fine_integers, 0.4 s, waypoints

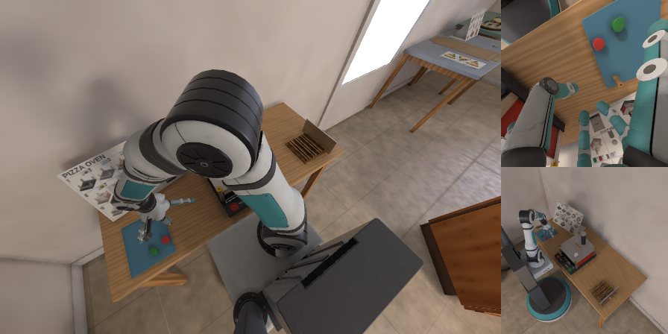R 378 328 175, 15 1 -99, 97 21 15, 42, tips 0 -29 147, 113 -37 129, 17 24 147, -17 24 147, -113 -36 129. Base. Camera 1 151 844, 47 -30 -83, -53 -85 0
37793,32756,17546,18967,23510,1538,4217,0,-2902,14653,11325,-3664,12870,1686,2356,14689,-1730,2360,14680,-11282,-3642,12904,0,0,0

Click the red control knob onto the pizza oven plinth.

33828,39916,9875,19343,22988,1813,4221,0,-2923,14661,11283,-3652,12943,1678,2363,14695,-1731,2344,14684,-11303,-3659,12963,-2,1,0
